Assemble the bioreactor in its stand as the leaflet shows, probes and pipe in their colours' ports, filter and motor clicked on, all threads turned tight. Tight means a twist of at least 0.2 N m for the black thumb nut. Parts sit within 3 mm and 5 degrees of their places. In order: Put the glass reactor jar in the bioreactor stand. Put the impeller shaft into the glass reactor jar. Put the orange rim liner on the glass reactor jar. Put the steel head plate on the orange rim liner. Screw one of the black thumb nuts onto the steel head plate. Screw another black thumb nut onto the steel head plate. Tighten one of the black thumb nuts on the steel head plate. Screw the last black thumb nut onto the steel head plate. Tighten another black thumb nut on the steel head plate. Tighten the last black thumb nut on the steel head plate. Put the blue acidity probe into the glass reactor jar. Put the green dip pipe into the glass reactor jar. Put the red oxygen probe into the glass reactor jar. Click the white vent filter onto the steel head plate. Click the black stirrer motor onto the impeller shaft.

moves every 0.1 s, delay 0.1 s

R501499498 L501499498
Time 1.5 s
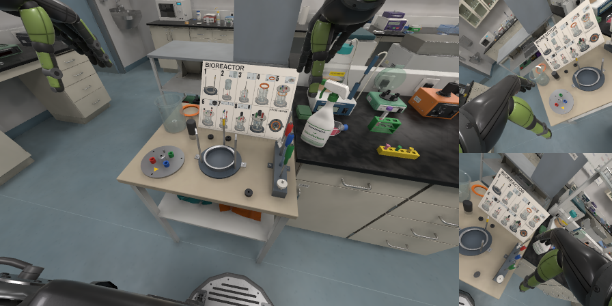C546 R540534336499600500515500599096t515488623i521606624m504606625r487607622l472604602e601513277 L433529331501600500484500401096t515512623i521394624m504394625r487393622l472396602e382511254 E509546

R501496498 L501496498
R501490499e500491500 L501489498e500491500
R501481499e500482500 L501481499e500482500
R501475499e500477500 L501475499e501476500
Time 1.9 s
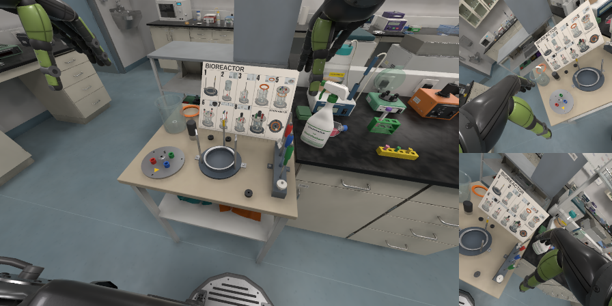C546 R540533336500600500515500599096t515488623i521606624m504606625r487607622l472604602e601512277 L433528331501600500484500401096t515512623i521394624m504394625r487393622l472396602e382510254 E509546

R501474498e499477500 L501474499e501476500
R501475498e500478500 L502475498e501477500
R501477498e500479500 L501476498e500478500
R501481498e501480500 L501480498e499480500
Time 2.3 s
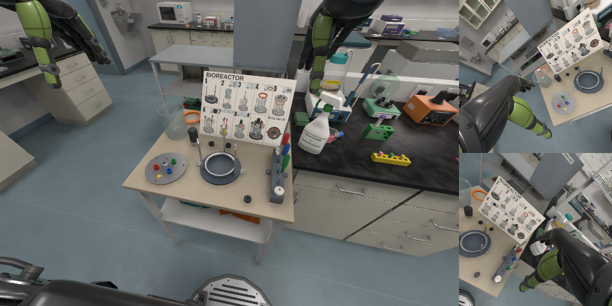C546 R540532336499600500515500599096t515488623i521606624m504606625r487607622l472604602e600512277 L433528331501600500484500401096t515512623i521394624m504394625r487393622l472396602e383510254 E509546

R501487499e502484500 L501487499e498486501
R502495499
L501499498
hold
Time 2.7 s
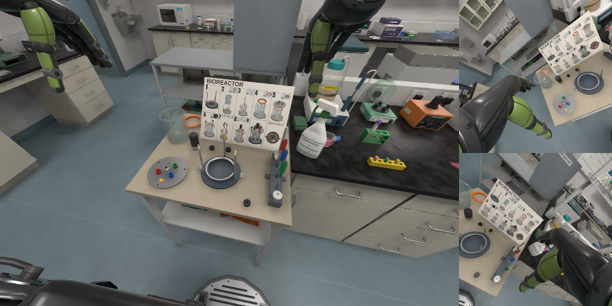C546 R540534336500600500515500599096t515488623i521606624m504606625r487607622l472604602e601513277 L433529331501600500484500401096t515512623i521394624m504394625r487393622l472396602e382511254 E509546

hold
hold
B500502499
B500507494
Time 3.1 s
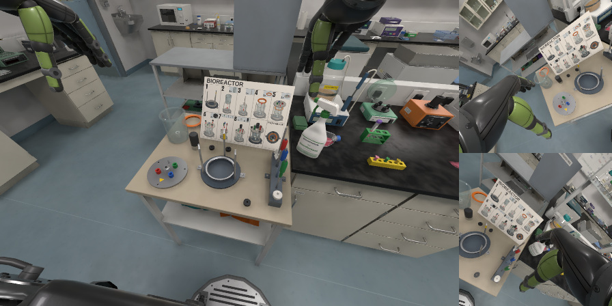C546 R540534336499600500515500599096t515488623i521606624m504606625r487607622l472604602e601512277 L433529331501600500484500401096t515512623i521394624m504394625r487393622l472396602e382511254 E509546

B500515488
B500523481
B501531474
B501539468
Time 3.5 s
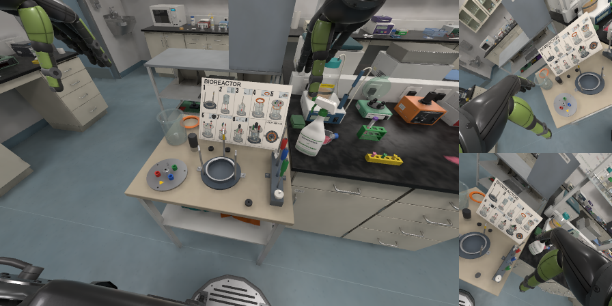C546 R540534336499600500515500599096t515488623i521606624m504606625r487607622l472604602e600512278 L433529331500600500484500401096t515512623i521394624m504394625r487393622l472396602e381511254 E509546

B501545464
B502550460
B502554456
B502557453
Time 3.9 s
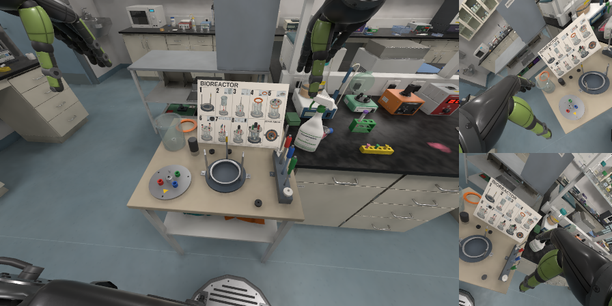C546 R540533336499600500515500599096t515488623i521606624m504606625r487607622l472604602e601512278 L433529331501600500484500401096t515512623i521394624m504394625r487393622l472396602e382511255 E509546

B503558452
B503559452
B502558452
B502556454
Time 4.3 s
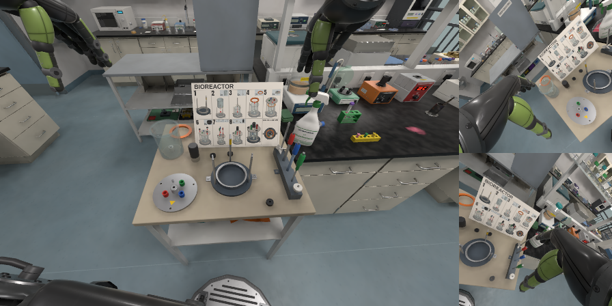C546 R540534336500600500515500599096t515488623i521606624m504606625r487607622l472604602e601512277 L433529331501600500484500401096t515512623i521394624m504394625r487393622l472396602e382511254 E509546

B502553457
B502549461
B501543465
B501536470
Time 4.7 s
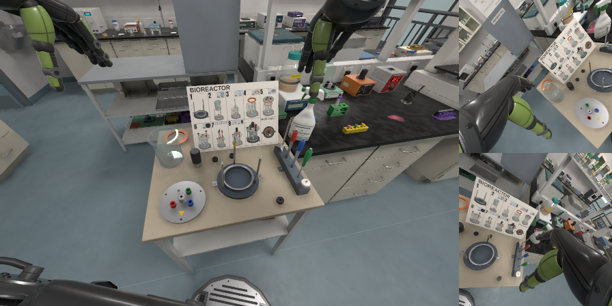C546 R541533336500600500515500599096t515488623i521606624m504606625r487607622l472604602e602513277 L434529331501600500484500401096t515512623i521394624m504394625r487393622l472396602e383510254 E509546

B501529476
B501521482
B500513489
hold
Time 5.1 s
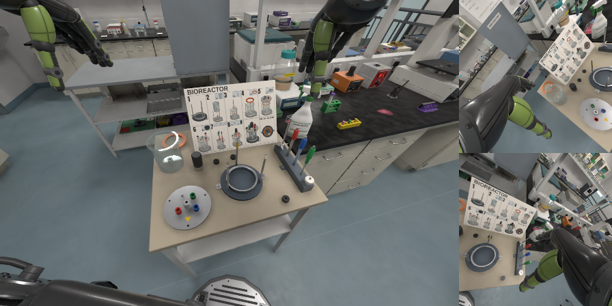C546 R541534335500600500515500599096t515488623i521606624m504606625r487607622l472604602e603513276 L434529330501600500484500401096t515512623i521394624m504394625r487393622l472396602e384510254 E509546

hold
B500501499
B500502498
B500503497
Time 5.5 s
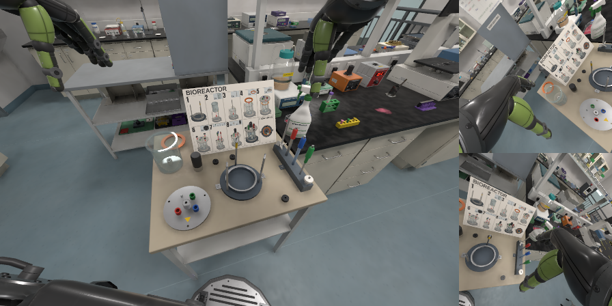C546 R540534336499600500515500599096t515488623i521606624m504606625r487607622l472604602e600512277 L433529331501600500484500401096t515512623i521394624m504394625r487393622l472396602e381511254 E509546

B500505497
B500506496
B500506495
B500506494
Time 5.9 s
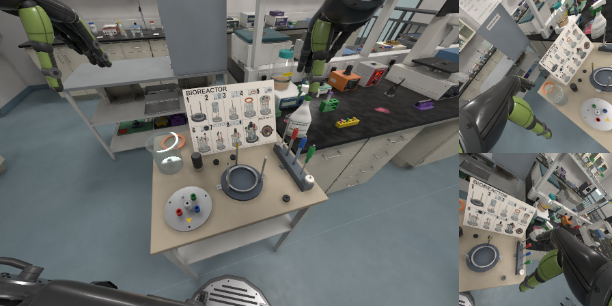C546 R540533336500600500515500599096t515488623i521606624m504606625r487607622l472604602e601512277 L433529331501600500484500401096t515512623i521394624m504394625r487393622l472396602e382511254 E509546

B500507494
B500508494
B500509493
B500509492
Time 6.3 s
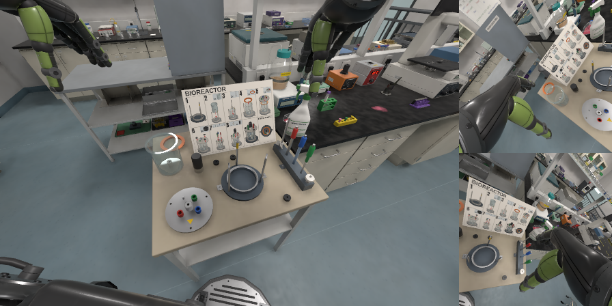C546 R540533336499600500515500599096t515488623i521606624m504606625r487607622l472604602e601512277 L433529331501600500484500401096t515512623i521394624m504394625r487393622l472396602e382511254 E509546

B500510492
B500510492
B500511492
B500511491
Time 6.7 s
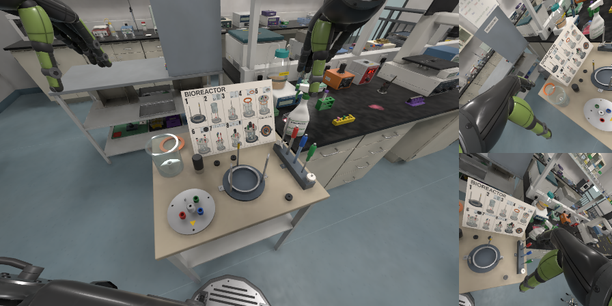C546 R540533336500600500515500599096t515488623i521606624m504606625r487607622l472604602e601512277 L433529331501600500484500401096t515512623i521394624m504394625r487393622l472396602e382511254 E509546

B500511491
B500510491
B500511491
B500511491
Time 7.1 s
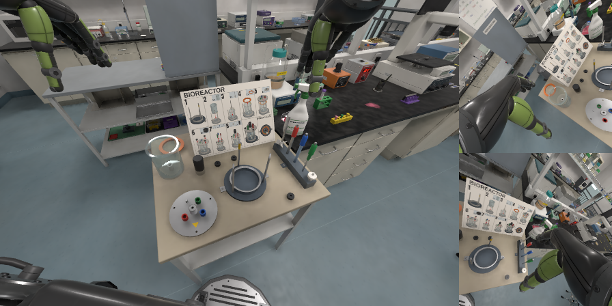C546 R540533336500600500515500599096t515488623i521606624m504606625r487607622l472604602e601512277 L433529331501600500484500401096t515512623i521394624m504394625r487393622l472396602e382511254 E509546

B500511491
B500510492
B500510492
B500509492
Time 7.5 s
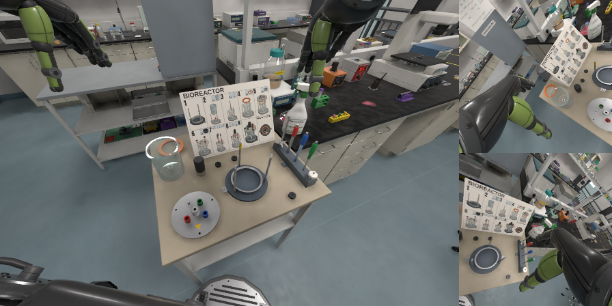C546 R540533336500600500515500599096t515488623i521606624m504606625r487607622l472604602e601512277 L433529331501600500484500401096t515512623i521394624m504394625r487393622l472396602e382511254 E509546

B500509493
B500508493
B500508494
B500507494
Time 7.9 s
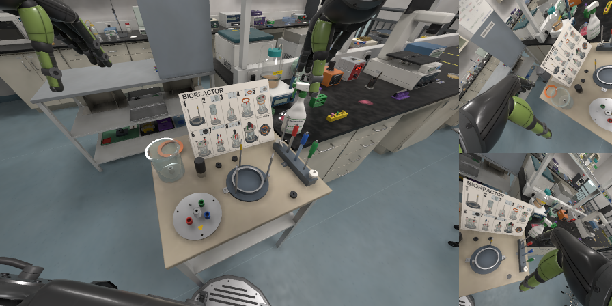C546 R540533336500600500515500599096t515488623i521606624m504606625r487607622l472604602e601512277 L433529331501600500484500401096t515512623i521394624m504394625r487393622l472396602e382511254 E509546

B500507495
B500506495
B500505496
B500503497
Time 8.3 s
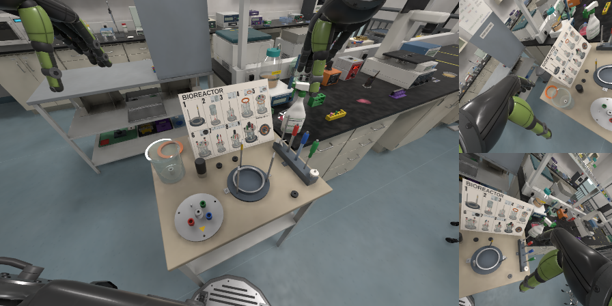C546 R540533336500600500515500599096t515488623i521606624m504606625r487607622l472604602e601512277 L433529331501600500484500401096t515512623i521394624m504394625r487393622l472396602e382511254 E509546

B500503498
hold
B500501499
hold
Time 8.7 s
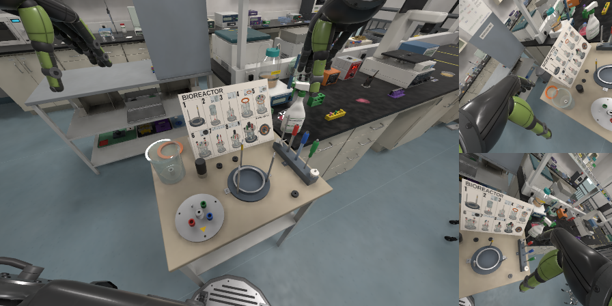C546 R540533336500600500515500599096t515488623i521606624m504606625r487607622l472604602e601512277 L433529331501600500484500401096t515512623i521394624m504394625r487393622l472396602e382511254 E509546

hold
hold
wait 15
L501510500501503500500t500489501i500511501m500512500r500512500l500509504
L500522503503507500500
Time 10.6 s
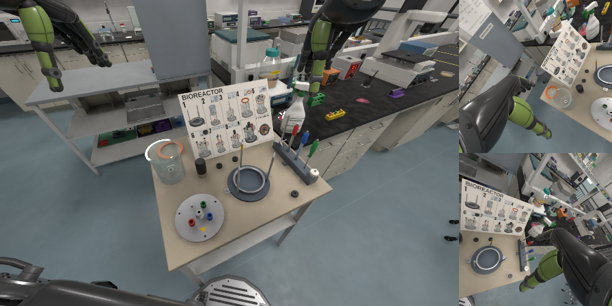C546 R540533336500600500515500599096t515488623i521606624m504606625r487607622l472604602e601512277 L433529331501600500484500401096t515512623i521395624m504394625r487394622l472396602e381512254 E509546

L499534506504510499500t500487501i500513500m500512500r500511500l500507503
L498543507504512499500t500488500i500511500m500512500r500512500l501508503
L498549508505513499500t500488500i500512500m500512500r500512500l501519503
L498551509505514498500t500489500i500512500m500512500r500512500
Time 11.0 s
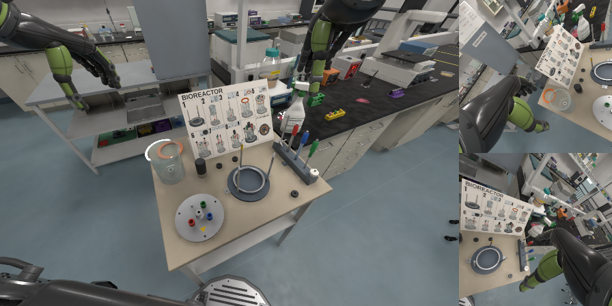C546 R540533336499600500515500599096t515488623i521606624m504606625r487607622l472604602e601512277 L432546334502600505469505405067t515495625i521413625m504412625r488411622l472408608e374530257 E509546

L499551509505515498500t500489500i500511500m500512500r500512500l500507500
L499551508505515498500t500496500i500502500m500501500r500506500l500501500
L498552508505514498500t501482497i500508499m500504499r500505500l500501500
L498552508505514497500t500497500i500502500m500503500e505566500
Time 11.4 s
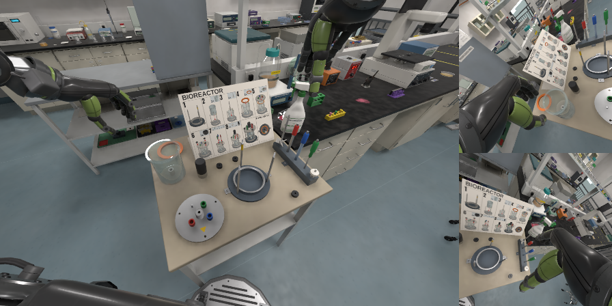C546 R540533336499600500515500599096t515488623i521606624m504606625r487607622l472604602e601512277 L432568339508599512449514415047t515484625i521423625m504422625r488423622l473421609e371559260 E509546

L498552509505514497500t500493499i500506499m500504499e508555495
L497551509504514498500t499505501i500499500m500502500e509545494
L498546507503513498500e509535495
L498539506503511497500e508527495
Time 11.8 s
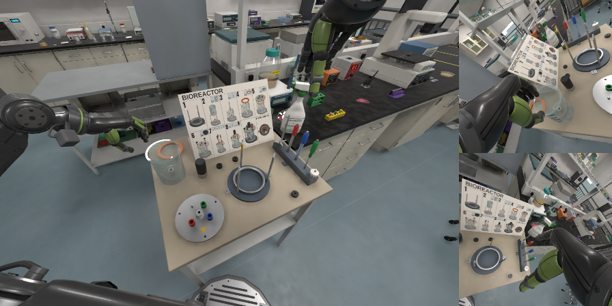C546 R540534335500600500515500599096t515488623i521606624m504606625r487607622l472604602e601512277 L430591344515598515433521429036t515478624i521427625m504426625r488425622l473423609e375579258 E509546

L499529505503508498500t500502500e507519498
L500519503502506499500
L500508501
hold
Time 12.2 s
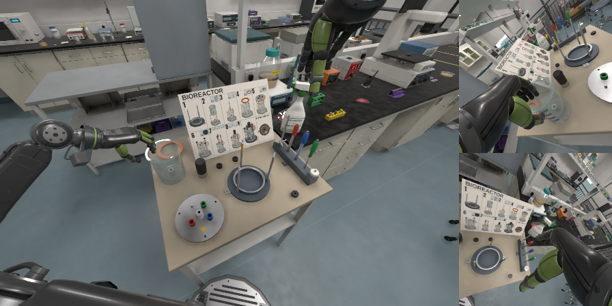C546 R540533335500600500515500599096t515488623i521606624m504606625r487607622l472604602e601512277 L430603346520597517427526437040t515481624i521426625m504426625r488425622l473423609e377585257 E509546

hold
hold
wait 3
L502497498
hold
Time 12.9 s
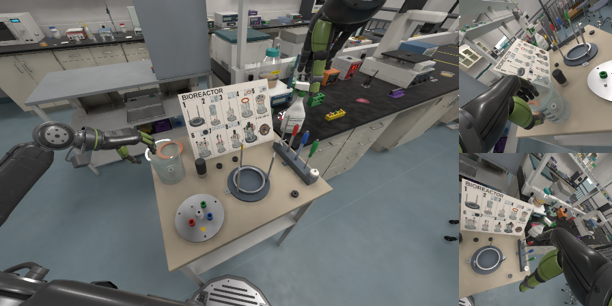C546 R540533335500600500515500599096t515488623i521606624m504606625r487607622l472604602e601512277 L430603346520597517427526437040t515481624i521426625m504426625r488425622l473423609e377585257 E509546

L501498498
hold
hold
L503506501
L504513504500501500500
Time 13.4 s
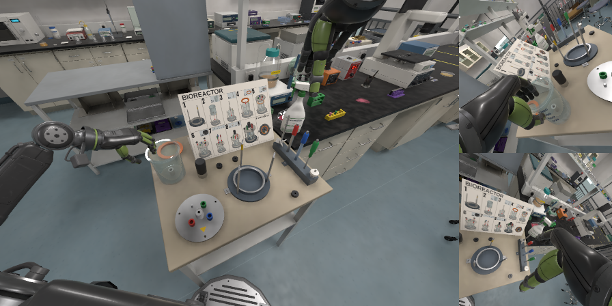C546 R540533335500600500515500599096t515488623i521606624m504606625r487607622l472604602e601512277 L430603346520597517427526437040t515481624i521426625m504426625r488425622l473423609e377585257 E509546

L503516503
L502517500
L501515498
L501510498
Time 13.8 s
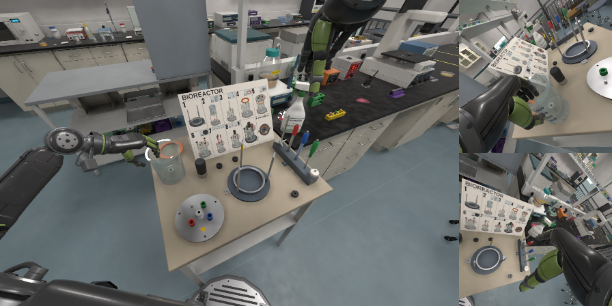C546 R540534335500600500515500599096t515488623i521606624m504606625r487607622l472604602e601512277 L431610347520597517426526438040t515481624i521426625m504426625r488425622l473423609e379589257 E509546

hold
L501500499
hold
hold
Lt500495500i500504500m500504500r500505500l500505500
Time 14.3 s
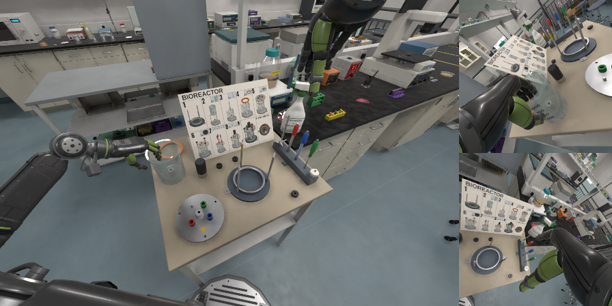C546 R540533335500600500515500599096t515488623i521606624m504606625r487607622l472604602e601512277 L431612347520597517426526438040t515481624i521426625m504426625r488425622l473423609e379589257 E509546

hold
Li500504500m500504500r500505500l500501500
Lt500496500i500504500m500504500r500505500l500499500
Lm500504500r500505500
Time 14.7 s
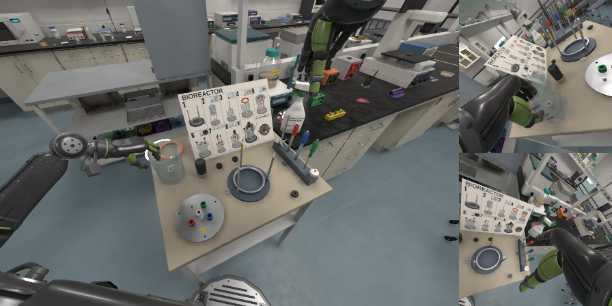C546 R540533335499600500515500599096t515488623i521606624m504606625r487607622l472604602e601512277 L431612347520597517426526438030t515476624i521431625m504431625r488432622l473425609e379589257 E509546

Lt500496500i500504500m500504500r500505500
Lt500496500i500504500m500504500r500505500
Lt500496500m500504500r500505500
Lt500496500i500504500m500504500r500506500
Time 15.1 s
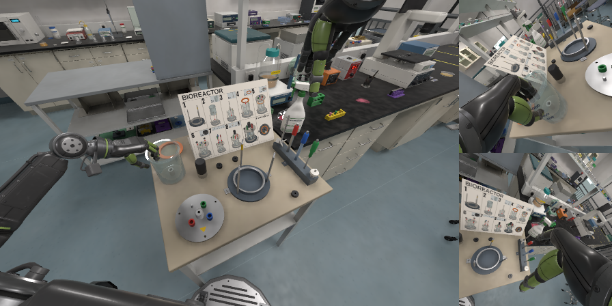C546 R540533335500600500515500599096t515488623i521606624m504606625r487607622l472604602e601512277 L431612347520597517426526438020t515471624i521436625m504436625r488438622l473425609e379589257 E509546

Lt500496500i500504500m500504500r500506500
Lt500496500i500504500m500504500r500501500
Lt500496500i500504500m500504500r500500499
Lt500496500i500504500m500504500
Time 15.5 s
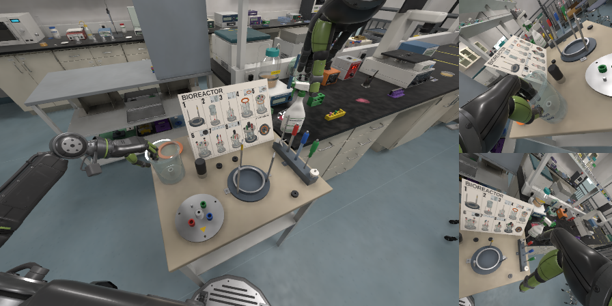C546 R540534335499600500515500599096t515488623i521606624m504606625r487607622l472604602e601512277 L431612347520597517426526438011t515466624i521440625m504441625r487440622l473425609e379589257 E509546

Lt500496500i500504500m500504500
Lt500496500i500504500m500505500
Lt500496500i500504500m500505500
Lt500496500i500499500m500502500
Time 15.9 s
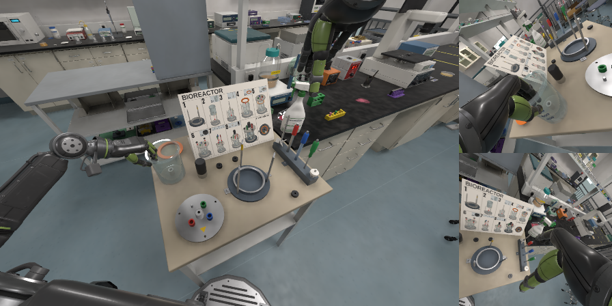C546 R540533335500600500515500599096t515488623i521606624m504606625r487607622l472604602e601512277 L431612347520597517426526438002t515462625i521444626m504446626r487440622l473425609e379589257 E509546

Lt500493498i500504499m500502499r500501500
Lt502477489i499513494m500506496r500503499l500501500
Lt505464479i498521490m501511494r501506498l500502500
Lt506462476i498523488m501512493r501507497l500503500
L501494499t505463477m501513493
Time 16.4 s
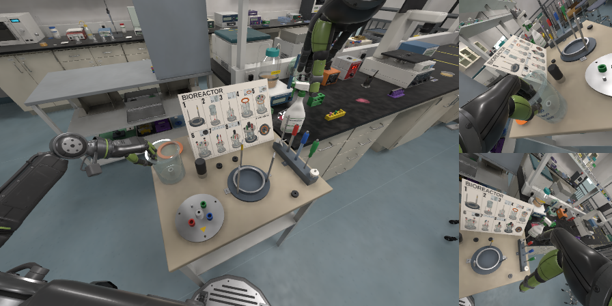C546 R540533335500600500515500599096t515488623i521606624m504606625r487607622l472604602e601512277 L431613347520597517426526438000t517459623i524445625m505446625r488441621l473426609e379589257 E509546

L501489499i496523488
L501481499r500505498l500502500
L501476499i498524488l500502500
L501475499
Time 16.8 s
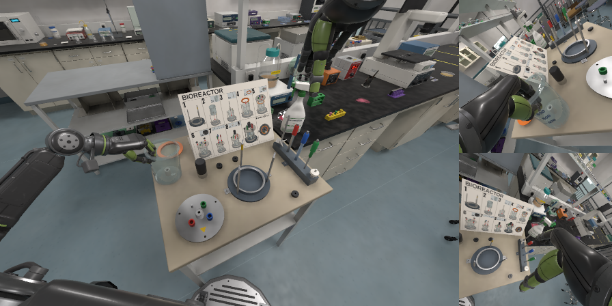C546 R540534335500600500515500599096t515488623i521606624m504606625r487607622l472604602e601512277 L431607347519597516426525438000t517458623i520444625m506447625r488442621l473428609e378586258 E509546

L501477499t503465478i499525487r500504499l500502500
L500484498
hold
L501496499i499526487r501505498l500502500
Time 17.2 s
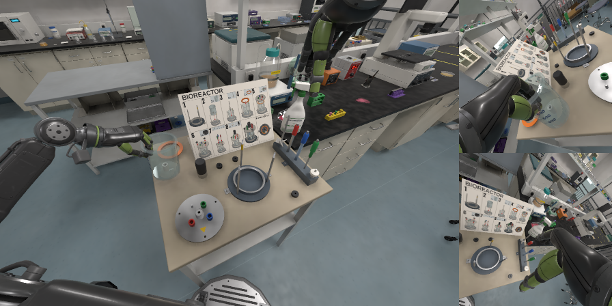C546 R540533335500600500515500599096t515488623i521606624m504606625r487607622l472604602e601512277 L431601347519597516426525438000t517458623i521444625m506447625r487443621l473429609e377584259 E509546

L501497499
hold
L501497499501500499500
Lt502465479i499526487l501502500
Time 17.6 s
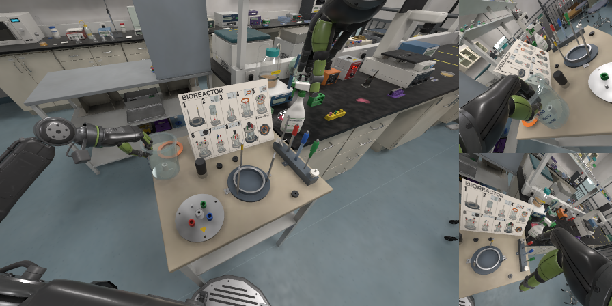C546 R540533335500600500515500599096t515488623i521606624m504606625r487607622l472604602e601512277 L431601347520597516426525438000t517458623i520444625m506447625r488443621l473430609e377584259 E509546

hold
L502495498
L507485498501501499500
L514472498502503499500
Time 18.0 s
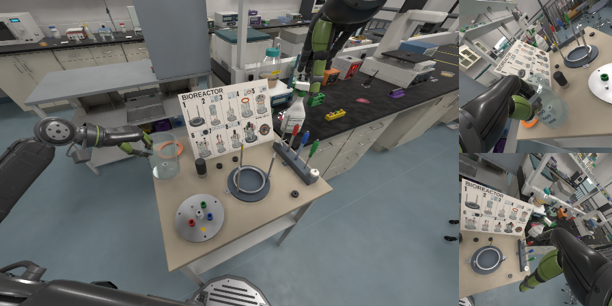C546 R540533335500600500515500599096t515488623i521606624m504606625r487607622l472604602e601512277 L432599347520597516426526438000t517458623i521444626m506447625r488443621l473431609e377583260 E509546

L520460498502504499500
L524453497501505498500
L525449497501506498500
L526449497501506498500
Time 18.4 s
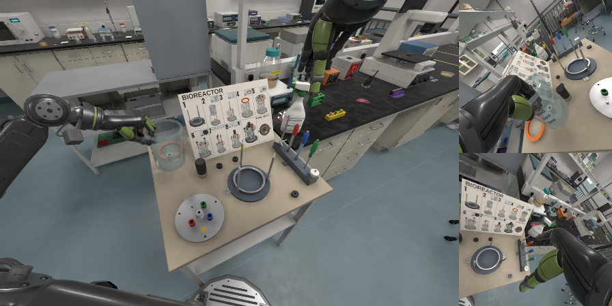C546 R540533335500600500515500599096t515488623i521606624m504606625r487607622l472604602e601512277 L441582346523596515422527444000t517458623i521444626m506447625r488443621l473431609e377576269 E509546

L526449498501506498500
L528450497501506497500
L534455497501506497500
L541463496501506498500t501465479r500503499
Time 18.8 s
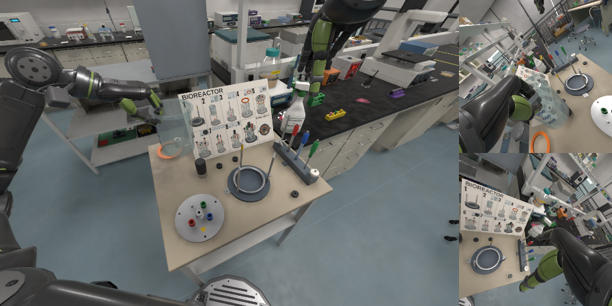C546 R540533335500600500515500599096t515488623i521606624m504606625r487607622l472604602e601512277 L453562345526596512418529451000t517458623i521444626m506447625r488444621l473431609e385573286 E509546

L548475495501506498500
L552485495502506497500
L554493494501506497500
L554497494501505497500
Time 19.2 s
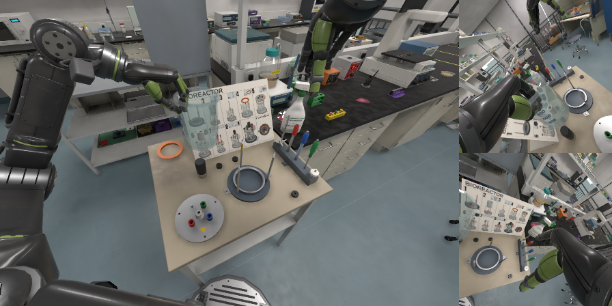C546 R540534335500600500515500599096t515488623i521606624m504606625r487607622l472604602e601512276 L475556344529595510414531459000t517458623i521444626m506447625r488443621l473431609e397572300 E509546

L554500494501505498500
L553501494501506498500t500465480r500504499l501501500
L550503494501506497500
L546503495501505497500
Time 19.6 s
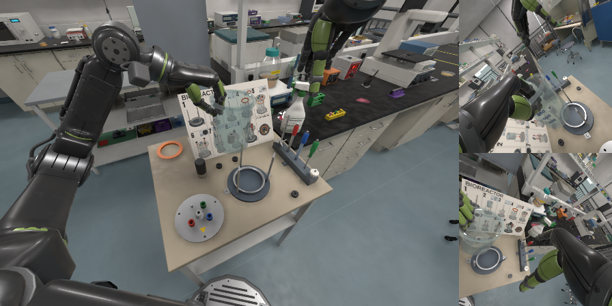C546 R540533335500600500515500599096t515488623i521606624m504606625r487607622l472604602e601512276 L497558342532595507412532466000t517458623i521444625m506447625r488444621l474431609e412573310 E509546

L536502496501503498500m499511494r501505498l499501500
L525501497501502498500
L512499498
Lt500465479l500503499
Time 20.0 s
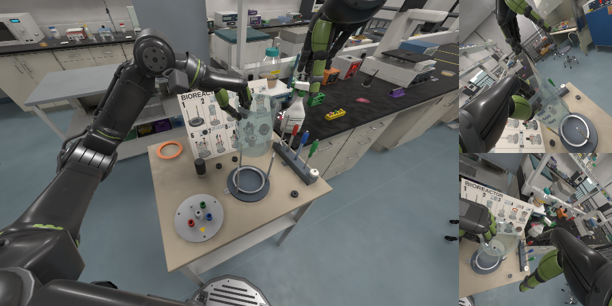C546 R540534335499600500515500599096t515488623i521606624m504606625r487607622l472604602e600512276 L509560341533594506411533469000t517458623i521444625m505448625r488444621l473431609e419574313 E509546

hold
hold
hold
L500498498
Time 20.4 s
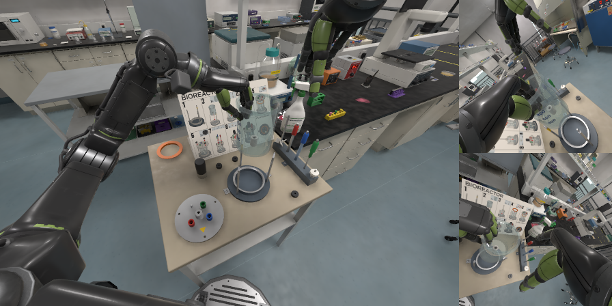C546 R540533335499600500515500599096t515488623i521606624m504606625r487607622l472604602e601512276 L509560341533594506411534469000t517458623i521444625m505448625r488444621l473433609e420574313 E509546

hold
hold
Lt499465479r500503499l501501500
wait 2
L499497498
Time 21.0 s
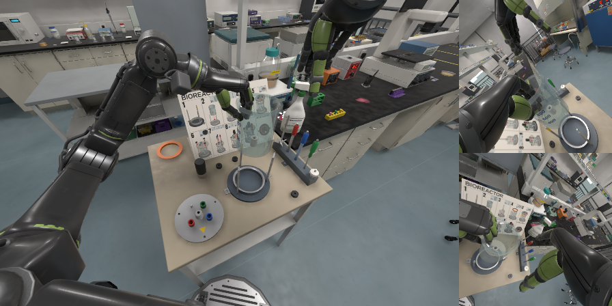C546 R540533335499600500515500599096t515488623i521606624m504606625r487607622l472604602e601512276 L509560341533594506411534469000t517458623i521444625m505448625r488444621l474432609e420574313 E509546

hold
hold
hold
L498504497500501499500t498465479r500504498l501501500
L498510496499501498500
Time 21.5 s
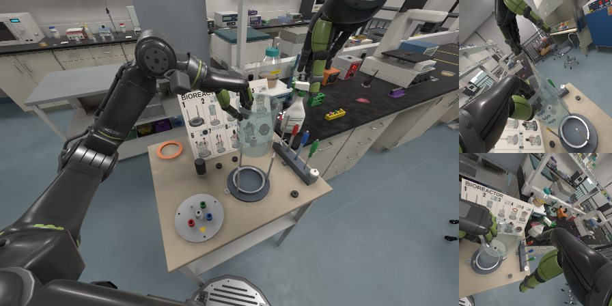C546 R540533335499600500515500599096t515488623i521606624m504606625r487607622l472604602e601512276 L509560341533594506411534469000t517458623i521444625m505448625r488444621l474432609e419575313 E509546

L498517496499500498500t498466480l499501500
L498521496500500498500
L499530497
L500537498
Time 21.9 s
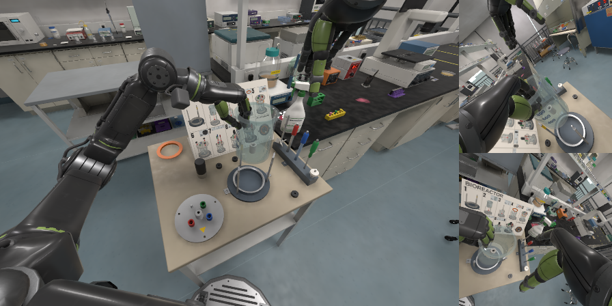C546 R540533335499600500515500599096t515488623i521606624m504606625r487607622l472604602e601512276 L508569340535594505411535469000t516459623i521444625m505448625r488444621l473432609e416582309 E509546

L500542498500500499500
L500542498
L499541498
L500539498
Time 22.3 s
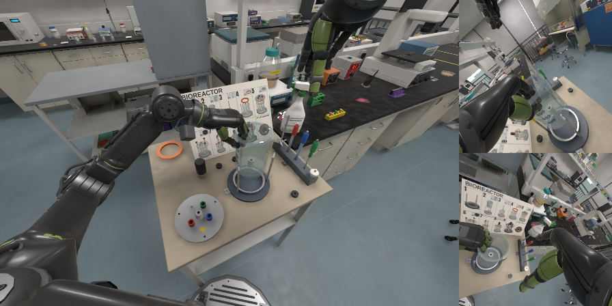C546 R540533335499600500515500599096t515488623i521606624m504606625r487607622l472604602e601512276 L508588340535594504411535469000t516459623i521444625m505448625r488444621l473432609e412592301 E509546

L500531498
L500521498
L500510498t498466480i498526486m500510494l501502500
hold
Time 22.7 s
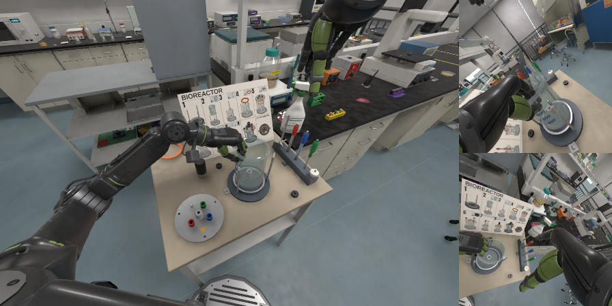C546 R540533335499600500515500599096t515488623i521606624m504606625r487607622l472604602e601512276 L508601339535594504411535469000t516459623i521444625m505448625r488444621l473432609e411598297 E509546

hold
hold
hold
L500501501500500499500
L500505503499500498500
